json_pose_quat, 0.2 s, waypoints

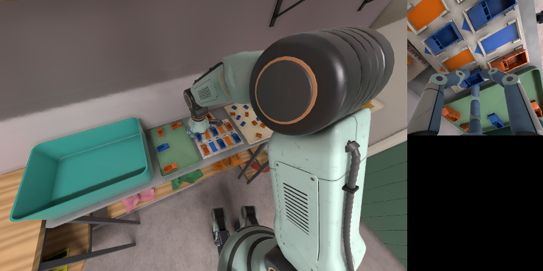R 424 203 30, 0 -1 -100, -78 63 -1, 25, tips 0 -20 147, 17 10 147, -18 11 147. Camera 50 206 592, 56 -3 -83, -6 -100 0
{"arm": {"position": [0.424, 0.203, 0.030], "rotation": [0.001, 0.432, -0.902, 0.007], "gripper": 0.025, "thumb": [0.000, -0.020, 0.147], "index": [0.017, 0.010, 0.147], "middle": [-0.018, 0.011, 0.147]}}

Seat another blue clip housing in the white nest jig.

{"arm": {"position": [0.424, 0.203, 0.028], "gripper": 0.011, "thumb": [0.000, -0.019, 0.147], "index": [0.016, 0.010, 0.147], "middle": [-0.017, 0.011, 0.147]}}
